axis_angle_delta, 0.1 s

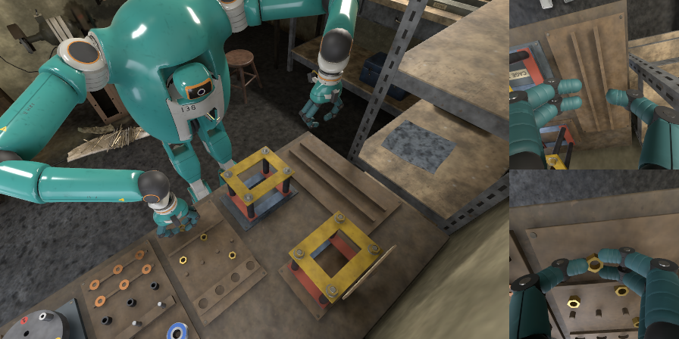R 402 -261 13, 1 0 -100, 6 100 0, 11, tips 0 -15 129, 12 13 131, -12 13 131. L 454 241 176, 1 -1 -100, 26 97 0, 27, tips 0 23 129, 12 -22 130, -12 -22 130. Base. Camera 794 -251 705, -49 34 -80, 62 79 -5

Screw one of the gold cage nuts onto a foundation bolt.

right position: 0.4 2.0 2.6; rotation: -0.03 0.00 1.00 9.0; gripper: 0.0; thumb: 0.0 0.5 -0.2; index: 0.0 -0.5 -0.3; middle: 0.0 -0.5 -0.2
left position: 0.0 0.0 0.0; thumb: 0.0 0.0 0.1; index: 0.0 0.0 0.0; middle: 0.0 0.0 0.0
base: 0.0 0.0 0.0
